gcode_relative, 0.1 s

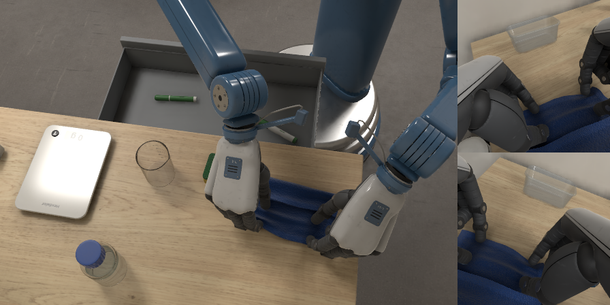R 627 471 922, -15 21 -97, 81 58 0, 11, tips 22 44 177, 22 91 178, 8 62 105, -14 57 94, -31 55 85. L 557 567 922, 26 -35 -90, -81 -59 0, 12, tips 23 -42 177, 22 -89 178, 9 -62 105, -14 -57 93, -31 -57 83. Camera 822 720 1816, -22 -40 -89, -82 57 -5

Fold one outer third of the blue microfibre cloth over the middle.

T1 G91 G1 X0.0 Y0.0 Z0.0 A0.0 B0.0 C0.0 S25.1
T2 G91 G1 X0.0 Y0.0 Z0.0 A0.0 B0.0 C0.0 S23.0
